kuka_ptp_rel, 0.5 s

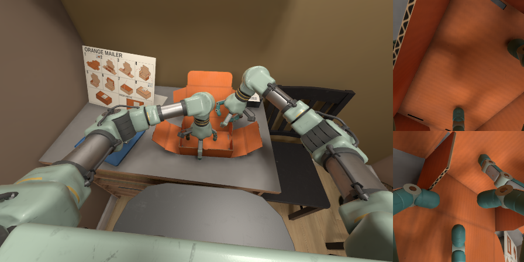R joints 64 21 -60 74 109 -106 -27, 579 -74 85, -1 34 -94, -25 91 33, 48, tips 0 -32 132, 27 16 133, -28 16 132. L joints 64 13 -79 85 106 -114 -12, 482 21 18, -7 0 -100, 47 88 -3, 127, tips 0 70 146, 59 -33 146, -66 -38 146. Torso joints 406. Base. Head 5 52. Camera 97 6 614, 61 5 -79, 9 -100 0

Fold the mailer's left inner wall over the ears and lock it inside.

R: PTP_REL {A1 -2.54, A2 2.85, A3 1.07, A4 6.67, A5 2.99, A6 -2.70, A7 -13.15}
R: GRIP(48.7)
R: SET_thumb({thumb_x 0.0, thumb_y -0.2, thumb_z 1.2})
L: PTP_REL {A1 -0.02, A2 -0.04, A3 0.04, A4 -0.17, A5 -0.01, A6 0.01, A7 -0.14}
L: GRIP(109.4)
L: SET_thumb({thumb_x 0.0, thumb_y -4.5, thumb_z 0.7})
L: SET_index({index_x -6.3, index_y 3.3, index_z 1.7})
L: SET_middle({middle_x 6.8, middle_y 3.4, middle_z 1.8})
